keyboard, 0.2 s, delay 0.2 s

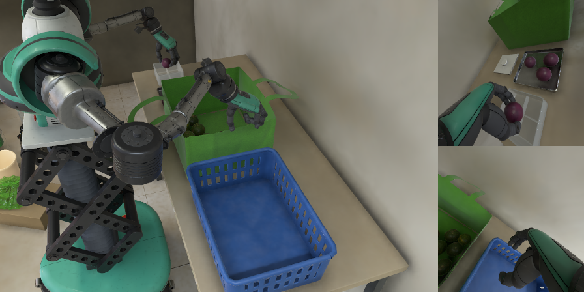R 71 718 908, 0 100 -1, 96 0 29, 58, tips 15 10 125, 24 83 125, 6 83 126, -10 41 66, -21 39 60. L -241 903 1602, -9 100 2, -92 -9 38, 40, tips 15 -20 124, 24 -74 125, 6 -75 125, -9 -41 57, -22 -42 51. Base. Camera 990, 0 66 75, 100 0 0

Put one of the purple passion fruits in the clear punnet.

L> a3 f14 w2 e1 x1 thumb -1 10 1 index 1 -5 0 middle 0 -5 0 ring 1 1 1
